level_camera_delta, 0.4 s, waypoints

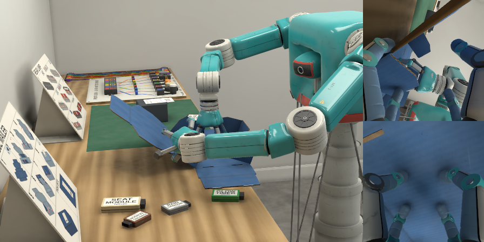R 71 557 1746, 1 100 0, 49 -1 -87, 60, tips 0 -37 123, 37 0 123, 0 37 123, -37 0 123. L -20 479 1597, -15 17 97, -89 -45 -6, 96, tips 0 55 123, 56 0 123, 0 -55 123, -55 0 124. Base. Camera 1372, -1 26 97, 100 4 0

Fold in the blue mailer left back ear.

R502510503502500498499t500500500i501500500m500499501r501500503 L543502512493515530501t500500500i499500500m500500500r500500500 B500500500
